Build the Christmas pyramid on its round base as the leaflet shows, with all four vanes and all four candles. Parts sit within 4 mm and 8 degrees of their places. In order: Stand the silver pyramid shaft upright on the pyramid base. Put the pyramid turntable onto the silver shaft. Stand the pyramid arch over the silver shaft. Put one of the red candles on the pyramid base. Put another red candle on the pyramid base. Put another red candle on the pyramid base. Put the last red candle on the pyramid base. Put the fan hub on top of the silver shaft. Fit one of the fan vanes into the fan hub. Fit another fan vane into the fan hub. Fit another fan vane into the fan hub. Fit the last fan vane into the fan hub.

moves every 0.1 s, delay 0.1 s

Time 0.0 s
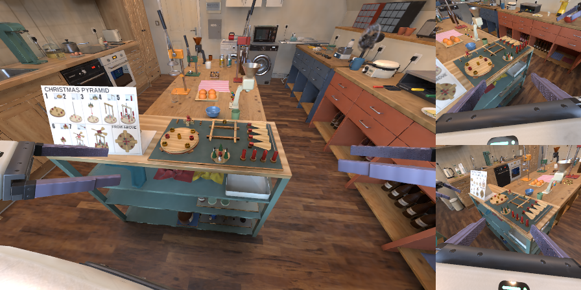C543 R574563308436548560576528559128e629566202 L433572310566556550566488426128e392599238 E515543

hold
L500493500e492494500
L500483500e480483500
L500478500e475477499
L500478500e477476498
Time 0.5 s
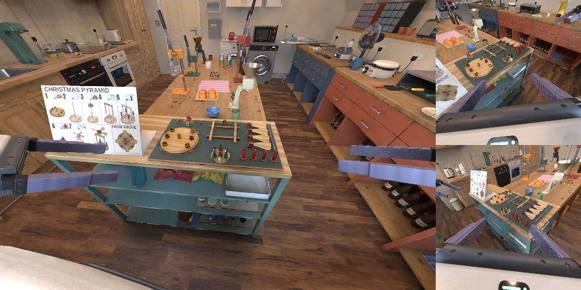C543 R574563308436548560576528559128e629565202 L433567310566557550566488426128e387595238 E515543

L500485500e485483498
hold
L500499500
hold
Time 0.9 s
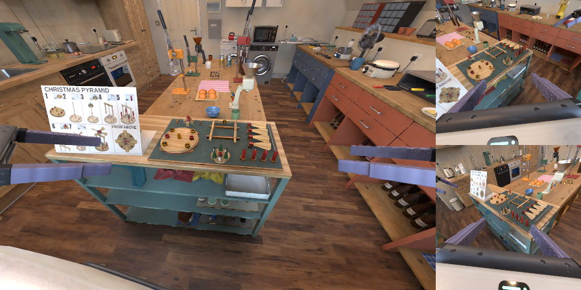C543 R574563308436548560576528559128e629565202 L433562310566557550566488426128e381588238 E515543

hold
B500500503
B500500513
B500500525
B500500537
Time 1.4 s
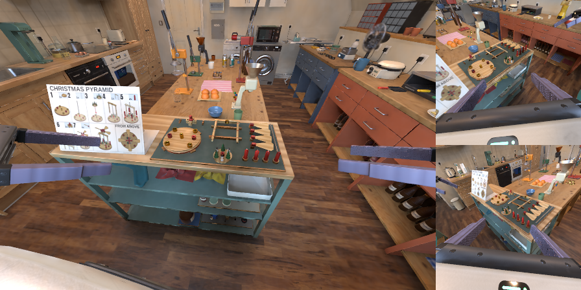C543 R574563308436548560576528559128e629566200 L433562310566557550566488426128e381588239 E515543

R499500501 B500500547
L499500500 B500500557
B500500564
R499500500 B500500569
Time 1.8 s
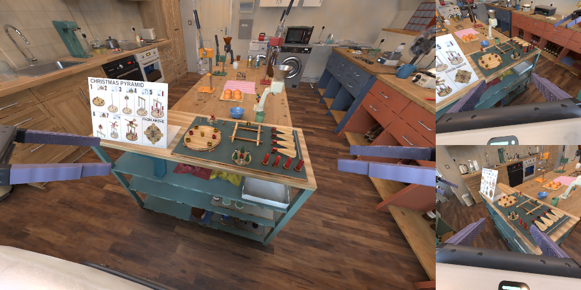C543 R574563308436548560576528559128e628565198 L433562310566556550566488426128e381588241 E515543

L500500499 B500500573
B500500574
B500500573
B500500570
